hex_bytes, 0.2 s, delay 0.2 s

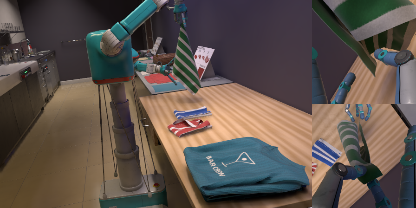R 160 47 1845, 5 99 15, 99 -7 14, 0, tips 0 -4 119, 83 0 119, 0 4 120, -79 0 121. L 111 353 1914, 85 9 -51, -52 0 -86, 46, tips 0 30 123, 96 0 109, 0 -29 123, -95 0 110. Base. Camera 1357, -3 29 96, 99 11 0

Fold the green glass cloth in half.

800800800800800800FF08008008008008008008008008008008008007FA7FC863800800800A728007F180080080080080080E801800800800800800800
